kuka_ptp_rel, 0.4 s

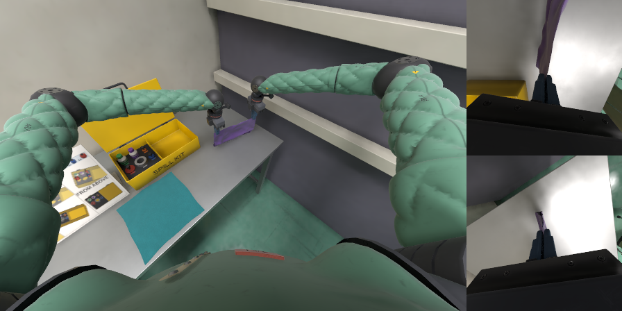R joints 90 36 -110 84 -90 66 -67, 895 -200 140, 5 3 -100, -90 -43 -6, 2. L joints 82 28 -101 96 -102 77 7, 785 27 141, 5 3 -100, -90 -43 -5, 2. Torso joints 801. Base. Head -5 52. Camera 145 -6 752, 61 -6 -79, -9 -100 0

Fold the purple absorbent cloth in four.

R: PTP_REL {A1 -2.23, A2 7.38, A3 -3.61, A4 11.05, A5 -12.08, A6 -11.01, A7 8.55}
R: GRIP(0.7)
L: PTP_REL {A1 -2.27, A2 -2.72, A3 -5.31, A4 6.55, A5 -12.72, A6 -0.43, A7 13.33}
L: GRIP(0.0)
SET_torso({t1 -0.8})
